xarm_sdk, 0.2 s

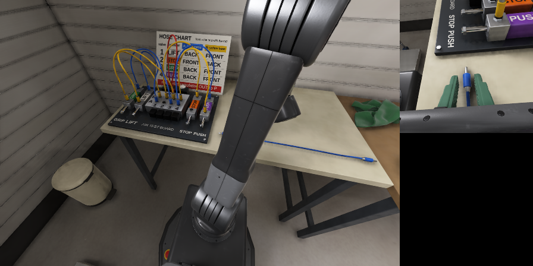R 363 -7 35, 0 76 -65, 100 0 -1, 25. Base. Head 13 48. Camera -93 17 506, 65 15 -74, 23 -97 0
arm.set_servo_cartesian([362.9, -7.2, 34.6, -179.5, -49.8, 89.7])
arm.set_gripper_position(197)
base.move(0.0, 0.0, 0.0)
head.move(13.1, 48.0)

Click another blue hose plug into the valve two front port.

arm.set_servo_cartesian([362.7, -0.4, 23.3, -179.7, -49.8, 89.7])
base.move(-0.2, -0.1, 0.0)
